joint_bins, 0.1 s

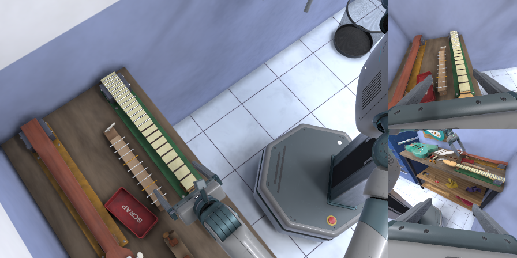R joints 24 57 11 137 -66 92 -10, 394 -251 280, 15 73 -67, 96 -28 -9, 128. L joints 45 78 -46 118 -95 46 -4, 603 359 173, 57 -47 -68, -64 -77 0, 128. Torso joints 773. Base. Camera 495 630 1318, 8 -35 -93, -98 -22 0

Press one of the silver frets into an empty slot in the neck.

128 128 128 128 128 128 128 255 128 128 128 128 128 128 128 255 128 128 128 128
